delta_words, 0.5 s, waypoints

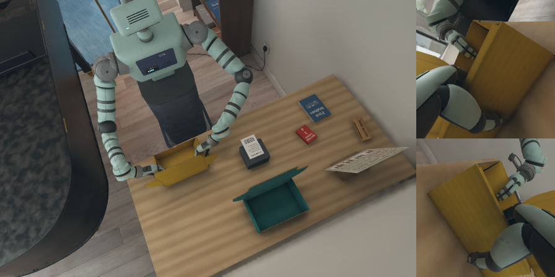R -385 1219 331, 29 94 -16, 88 -20 43, 25, tips 12 20 105, 18 58 105, 3 58 106. L -163 1219 420, -9 94 -32, 92 20 33, 26, tips 12 -20 105, 18 -59 106, 3 -59 105. Base. Camera 1250, -10 92 39, 99 11 0

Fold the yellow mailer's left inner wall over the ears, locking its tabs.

R left 1 up 75 away 2 tipnear 2 cw 1 tipleft 3 open 1t500500500i499500500m500500500 L up 76 away 3 tipaway 1 ccw 1 tipright 3 close 1t501500500i500501500m500500500 B500500500
